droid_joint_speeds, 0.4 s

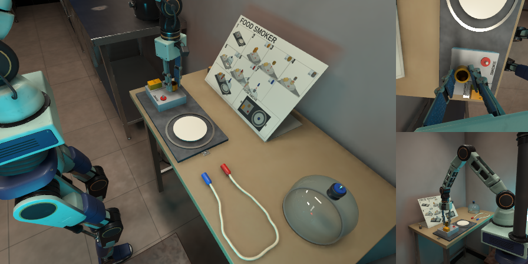R joints -22 35 -21 108 18 40 -120, 498 42 84, 0 -1 -100, -93 -36 0, 35. Torso joints 437. Base. Camera 204 -604 586, 37 56 -74, 86 -51 4

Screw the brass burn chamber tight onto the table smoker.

[-0.35, 0.11, -0.46, 0.01, 0.45, 0.08, 1.62, 0.83, 0.002, 0.000, 0.000, 0.000]
